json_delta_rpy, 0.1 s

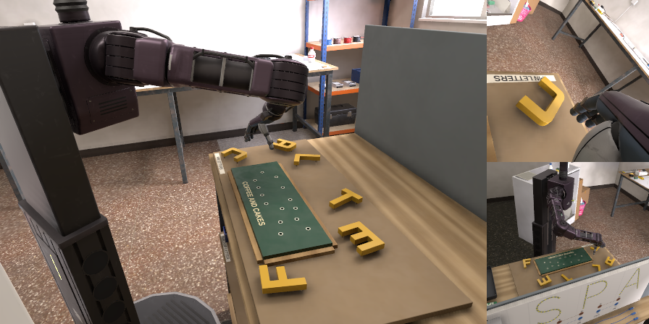R 462 -161 928, 0 0 -100, 8 100 0, 81, tips 12 -15 101, 18 93 102, 3 94 103, -11 94 100, -24 92 83. Base. Camera -273 -765 1341, 66 61 -45, 65 -75 -7

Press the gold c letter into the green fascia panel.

{"arm": {"position": {"x": -3.0, "y": 5.0, "z": -1.7}}}
